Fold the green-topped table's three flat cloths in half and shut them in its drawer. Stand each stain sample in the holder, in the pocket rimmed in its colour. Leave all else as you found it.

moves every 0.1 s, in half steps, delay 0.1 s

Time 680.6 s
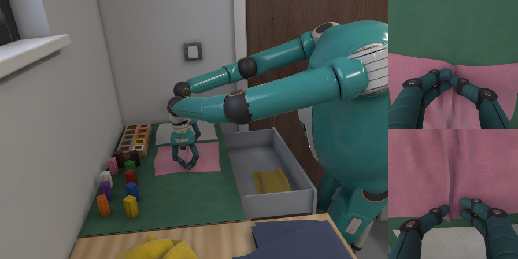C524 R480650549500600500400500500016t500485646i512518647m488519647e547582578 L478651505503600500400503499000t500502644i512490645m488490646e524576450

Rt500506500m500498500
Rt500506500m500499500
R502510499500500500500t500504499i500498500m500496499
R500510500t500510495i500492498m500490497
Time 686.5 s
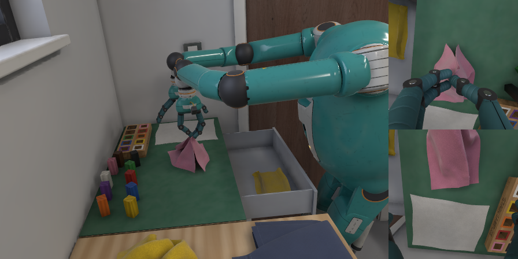C524 R476621551500600500402500478126t500402629i512597632m488597632e545567580 L486621508500600500403500478000t500502644i512490644m488490646e521561443

R499514494500498500500t500513509i500489507m500490506 L500508500500496500500
R497516493500496500500t500512508i500488508m500488508 L499508498
R498518494500496500500t500511507i500489507m500490507 L499508498500498500500
R499518494500496500500t500510504i500489505m500489505 L500506500500496500500
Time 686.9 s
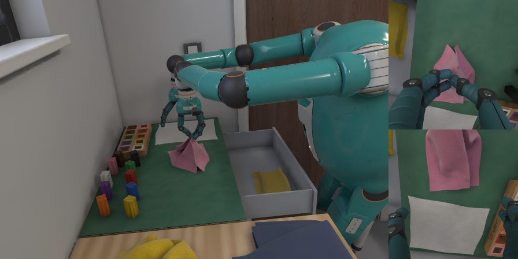C524 R476624550500600500403500476126t500416640i512584640m488584640e544569579 L486622508500600500403500476000t500502644i512490644m488490646e521561443

R499518492t500509502i500488503m500487503 L500508500
R497518493500496500500t500507500i500490501m500488501 L500508500500498500500
R497518493500496500500t500503500i500487500m500488500 L500508500500496500500
R497518493t500503500i500488500m500489500 L500508500
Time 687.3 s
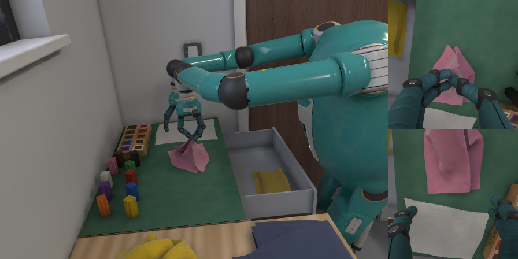C524 R476628548500600500404500473120t500430645i512568647m488567647e544570577 L486623508500600500403500474000t500502644i512490644m488490646e521562443

R499518492500498500500t500510500i500488500m500489500 L499508498501498502500
R499518492500496500500t500510500i500488500m500488500 L499508498501498502500
R498518494t500510500i500495500m500495500 L499506498500498500500
R498518494t500508500i500495500m500495500 L498506501
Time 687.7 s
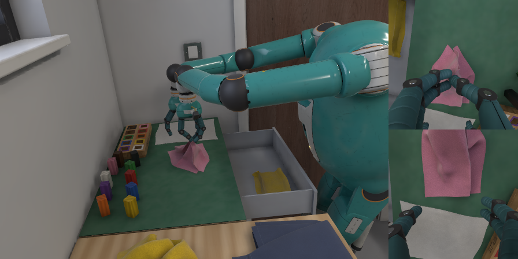C524 R475632547500600500404500471097t500439646i512553647m488553647e544572575 L486625508500600500404500472000t500502644i512490644m488490646e521563442

R499518492500498500500t500508500i500497500m500497500 L498508501500498500500
R499518492t500506500i500499500m500500499 L500508500
R497516493t500501500i500495500m500496500 L500506500
R497516493i500498500m500499500 L500506500
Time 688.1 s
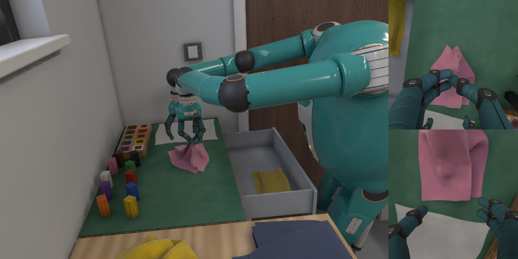C524 R475636545501600500405501470083t500448646i512549646m488549647e544574573 L486627508500600500404500471000t500502644i512490644m488490646e521564442

R497518493t500500499m500498500 L500506500
R498518494t500509500i500494500m500493500 L499506498
R498518494t500502500i500499500m500499500 L499506498
R499518492t500502500i500502500m500501500 L500508500500498500500
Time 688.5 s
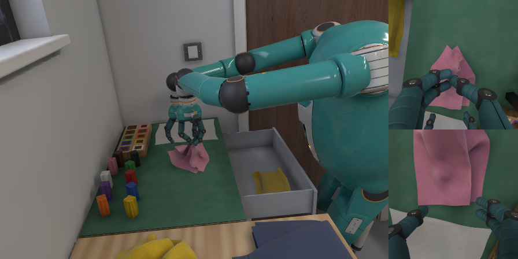C524 R474639544501600500405501470078t500450645i512545647m488546646e544575570 L486628508500600500404500471000t500502644i512490644m488490646e521564442

R499518492 L500508500
R498516494m500502500 L500506500
R498516494 L500506500
R498512496 L500504500
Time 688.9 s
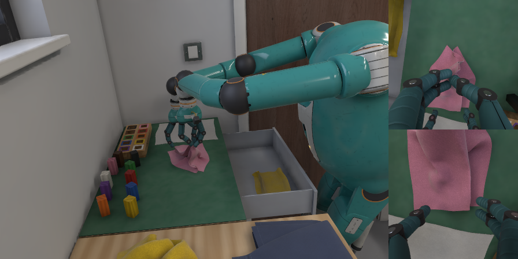C524 R474643542501600500405500470077t500452645i512547647m488546646e544576567 L486629508500600500405500470000t500502644i512490644m488490646e521565442

R499508498
L500502500
L500502500
R499500498
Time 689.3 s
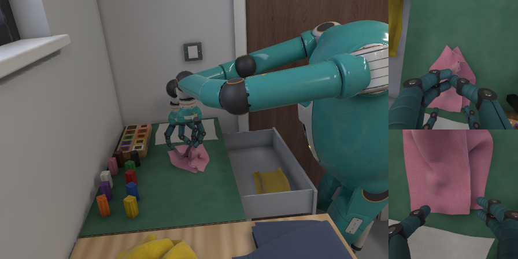C524 R474645542501600500405500470078t500452645i512547647m488546646e544577566 L485630508500600500405500470000t500502644i512490644m488490646e521565442

hold
hold
R500502500
R500506500
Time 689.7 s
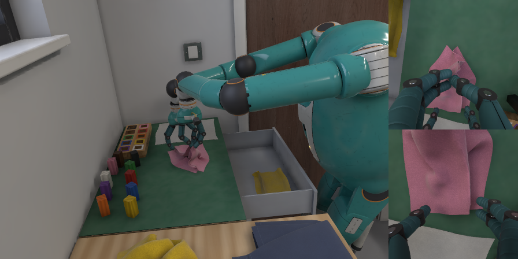C524 R474645541500600500405500470078t500452645i512547647m488546646e543577565 L486630508500600500405500470000t500502644i512490644m488490646e521566442

R502510499501500502500
R501514497
R500514500
R500512500
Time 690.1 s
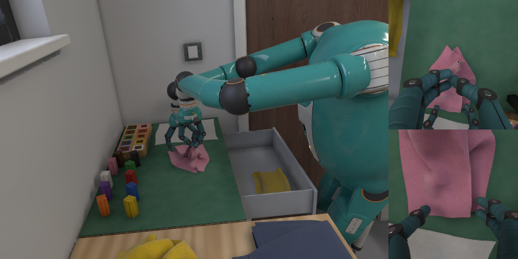C524 R474647541500600500405500470078t500452645i512547647m488547646e544578566 L486630508500600500405500470000t500502644i512490644m488490646e521566442

R500510500
R500508500
hold
hold
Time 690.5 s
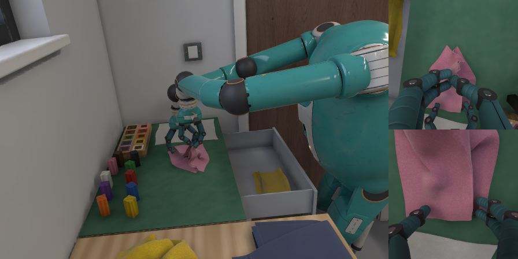C524 R474649541500600500405500470078t500452645i512547647m488547646e544579564 L486630508500600500405500470000t500502644i512490644m488490646e521566442

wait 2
R500504500
R500506500
R499508498
R499508498
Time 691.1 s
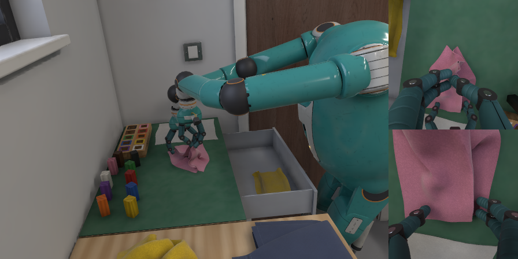C524 R474650541500600500405500470078t500452645i512547647m488547646e544579564 L485630508500600500405500470000t500502644i512490644m488490646e521566442

R500510500
hold
Rm500502500
hold
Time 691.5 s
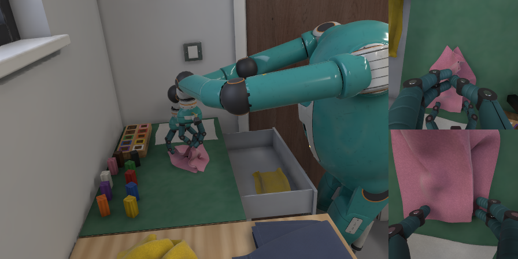C524 R474650541499600500405499470077t500452645i512546646m488546646e544579563 L486630508500600500405500470000t500502644i512490644m488490646e521566443

hold
Ri500502501m500503501
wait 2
Rt500493500i500511500m500512500
R502506499t500482500i500522499m500523499
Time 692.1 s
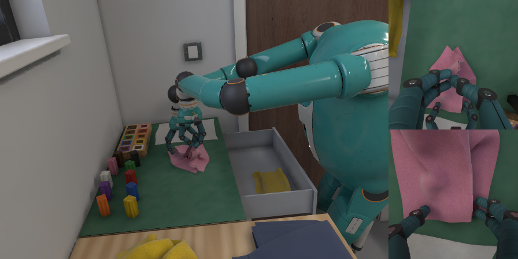C524 R473650541499600500405499470077t500451645i512546647m488545647e544579564 L486630508500600500405500470000t500502644i512490644m488490646e521566443

Rt500470498i500533497m500535496
Ri500532495m500536493
Rt500486498i500519496m500516497
Rt500494499i500501501m500498502 L500498500
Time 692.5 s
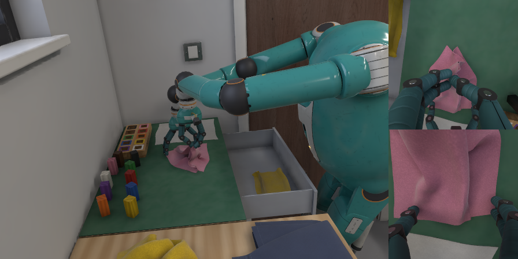C524 R473650541499600500405499470126t500428645i512576645m488579644e544579563 L485630508500600500405500470000t500502644i512490644m488490646e521566442

R501504502t500499500i500493503m500490504
R501506502t500501500i500492503m500492503
Rt500502501
R501508502m500497501
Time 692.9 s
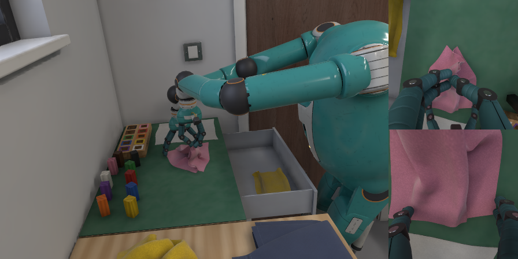C524 R474651541500600500405500470126t500423644i512576646m488576646e544579563 L485630508500600500405500470000t500502644i512490644m488490646e521565442

Rt500505502i500494502m500494502
Rt500512504i500489504m500489504
Rt500517505i500485504m500485504
Rt500514505m500487504
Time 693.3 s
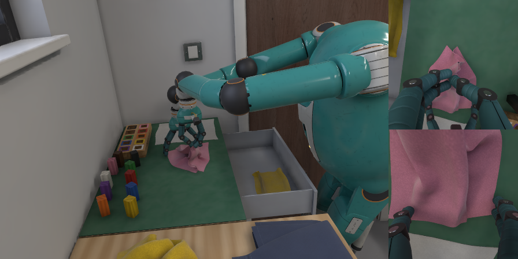C524 R474651541500600500405500470126t500423645i512574646m488575646e544579562 L486630508500600500405500470000t500502644i512490644m488490646e521565442

Rt500509504i500493502m500492502
Rt500505502i500498500m500496500
Rt500503501i500500499m500498500
R500510500t500501500i500501499m500500499
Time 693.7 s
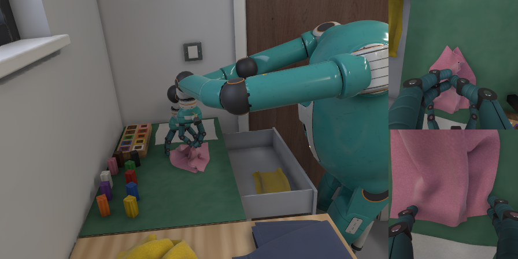C524 R474650541500600500405500470121t500429647i512566649m488567648e544579563 L486630508500600500405500470000t500502644i512490644m488490646e521566443

R500508500
Ri500501500
Rt500500499
Rm500501500
hold
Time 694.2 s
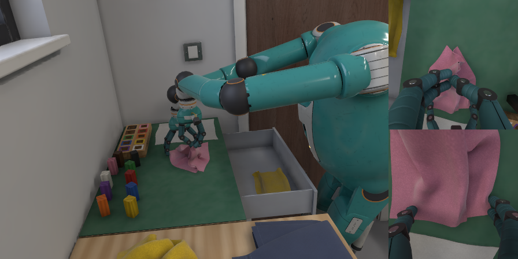C524 R474650541500600500405500470122t500428646i512568648m488568647e544579562 L486630508500600500405500470000t500502644i512490644m488490646e521566442

Ri500500499m500499500
hold
hold
Rt500502501
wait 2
R503506501t500502500
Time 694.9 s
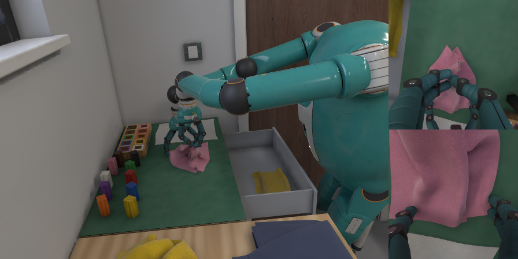C524 R473651541500600500405500470123t500428646i512567647m488568647e544579563 L485630508500600500405500470000t500502644i512490644m488490646e521565442

R503506501499500503500
R503504503500502504500
R503504503498504505500i500499500
R505504502499504507500
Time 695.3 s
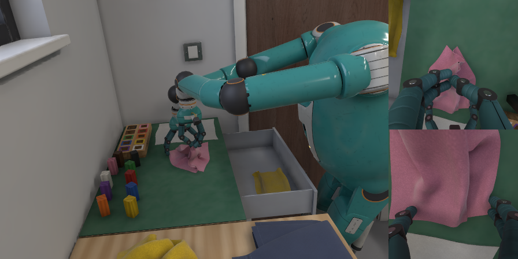C524 R474650541498600500405499470122t500428645i512568647m488568647e544580565 L485630508500600500405500470000t500502644i512490644m488490646e521565442

R507506501499504507500m500499500
R508506503499504507500t500495500i500507500m500507500
R508506503498504510500t500494500i500507500
R510508502498504510500t500492499
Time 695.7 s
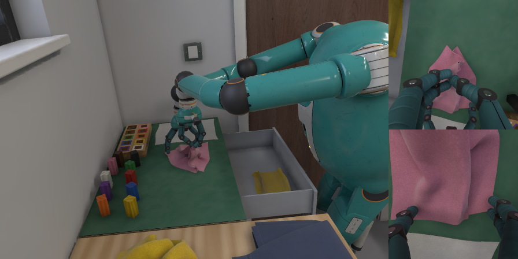C524 R474649542494600500404495473121t500430646i512569647m488569647e546581571 L485630508500600500405500470000t500502644i512490644m488490646e521565442

R514512503499506507500t500492498
R519512505498508505500t500490497
R524512505498508505500t500490496
R524512505498508505500
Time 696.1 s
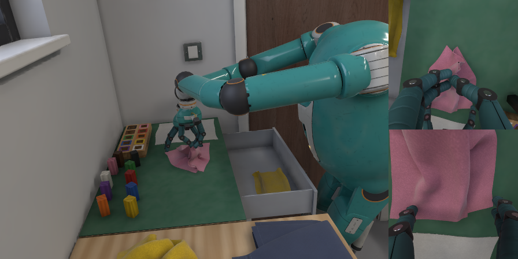C524 R476648542490599500403490476126t500428647i512574647m488575647e548583577 L485630508500600500405500470000t500502644i512490644m488490646e521566443

R527512506497508503500t500491495
R527510506497510503500
R524510505498510505500t500493496
R523508503498508505500t500495497
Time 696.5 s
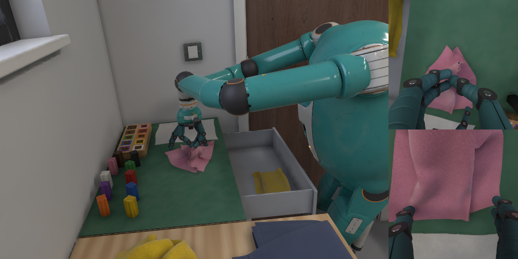C524 R480648543488599500402489481126t500423645i512574647m488574647e550585583 L485630508500600500405500470000t500502644i512490644m488490646e521566442

R523508503497508503500
R525510502497508503500t500497498
R527510502497508503500
R529512501498510501500t500497499
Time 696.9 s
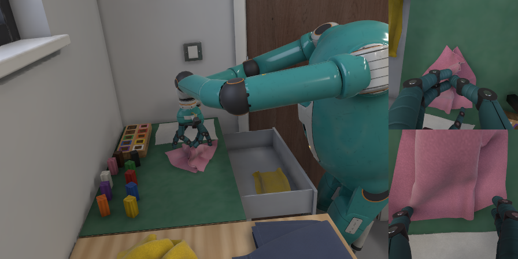C524 R484648544486599499402486487126t500423644i512574647m488575647e553587587 L485630508500600500405500470000t500502644i512490644m488490646e521565442

R528512499498510501500t500496499
R528512499498510501500
R528512499496510502500
R528512499496508502500
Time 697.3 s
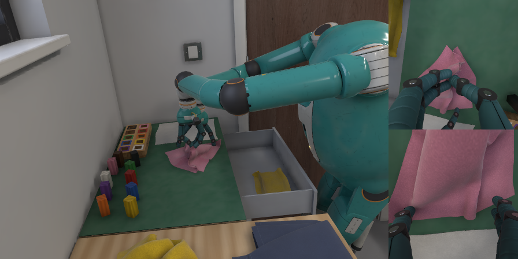C524 R488648544487599500401487493126t500425645i512574647m488574647e555588591 L485630508500600500405500470000t500502644i512490644m488490646e521566442

R527512497499508503500
R523512499
R519512498499506503500
Rt500494497
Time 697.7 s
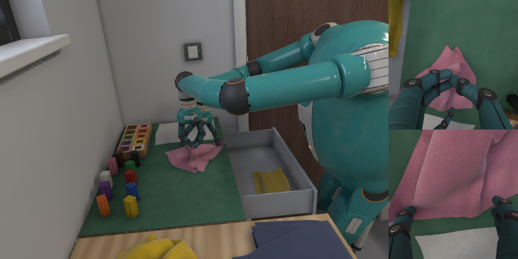C524 R492648544486599499401486497126t500426646i512574647m488574647e557589593 L485630508500600500405500470000t500502644i512490644m488490646e521566442

Rt500493497
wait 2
R508510499t500493497
R508508499500500500500t500493497
R506504499
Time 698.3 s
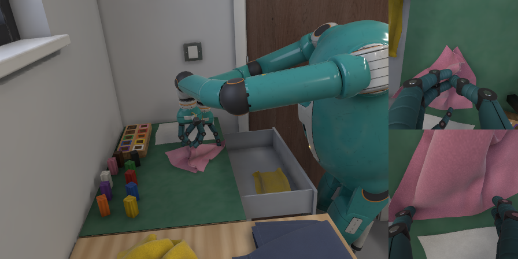C524 R493648544486599499401486499126t500425646i512574647m488574647e558590594 L485630508500600500405500470000t500502644i512490644m488490646e521566442

R504498498500500500500
R502494499
R500492500499500498500t500502501
R498492501t500505502
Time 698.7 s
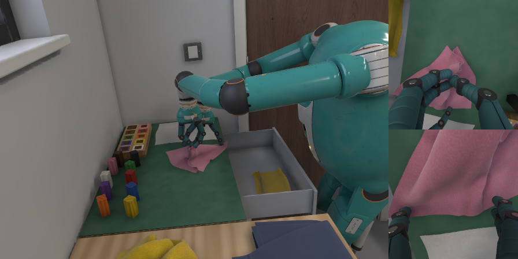C524 R494647544487599499401487499126t500419643i512574647m488574647e557590594 L485630508500600500405500470000t500502644i512490644m488490646e521565442

R497492499499500498500t500505502
R497494499501500497500
R498496501500500496500t500502501
hold
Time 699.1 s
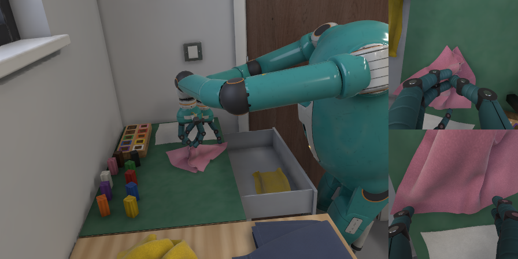C524 R494645544489599499401489499126t500424645i512574647m488574647e557588594 L485630508500600500405500470000t500502644i512490644m488490646e521565442

hold
R500502500
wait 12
Rt500508500i500492500m500491500
R498500501500498500500t500512500i500488500m500488500
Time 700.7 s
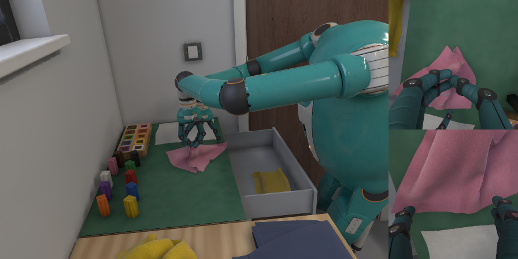C524 R494645544490600499400490499126t500425645i512574647m488574647e556588593 L485630508500600500405500470000t500502644i512490644m488490646e521565442

Rt500511499i500489499m500490499
R497498499t500509499i500490499m500490499
R496498500501500497500t500507500i500489500m500489500
R496496502t500506500i500488500m500488500
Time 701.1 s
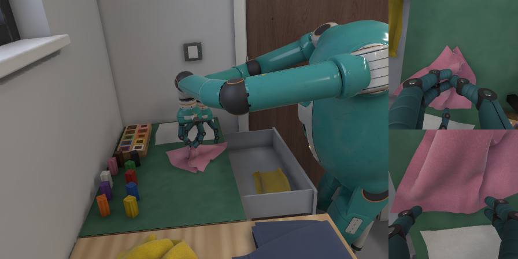C524 R493645544490600499400490498107t500437645i512561647m488562647e556588593 L485630508500600500405500470000t500502644i512490644m488490646e521565442

R496496502501498497500t500506500i500488500m500488500
R496496502t500506500i500488500m500489500
R496498500t500507500i500488500m500488500
R496498500499500498500t500508500i500488500m500488500
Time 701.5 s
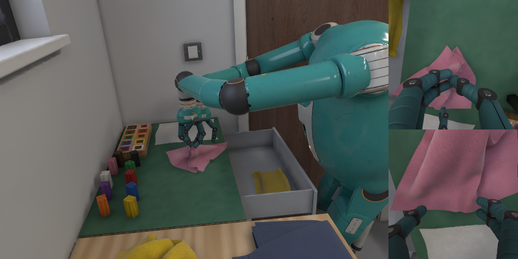C524 R492644545492600500400492497082t500446645i512545646m488546647e555587592 L485630508500600500405500470000t500502644i512490644m488490646e521565442

R496498502t500509500i500488500m500488500
R496498502499498498500t500510500i500488500m500488500
R496498502501498497500t500509500i500495500m500490500
R496498500t500512500i500495500m500495500
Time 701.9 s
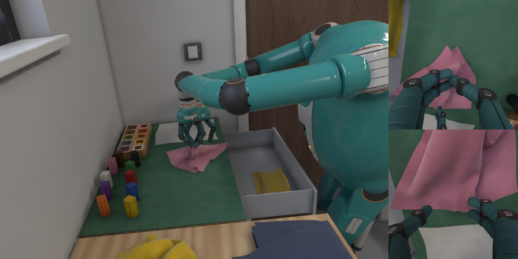C524 R492644545493600499400493497061t500455645i512533647m488534647e554586591 L485630508500600500405500470000t500502644i512490644m488490646e521565442

R496498500t500512500i500496500m500496500
R496498502499498498500t500508500i500499500m500499500
R496498502t500503499i500495499m500495499
R496498502501500497500t500503500i500499500m500499500
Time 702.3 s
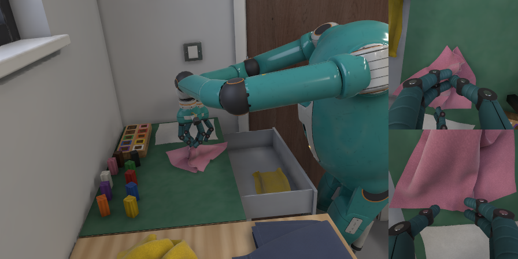C524 R491643545494600500400494496040t500469646i512526647m488526647e554586590 L485630508500600500405500470000t500502644i512490644m488490646e521565442

R496498500501500497500t500505499i500497499m500497499
R496500500t500511497i500493498m500493498
R496502500499500498500t500501500i500499500m500499500
Rt500498501i500503501m500503501
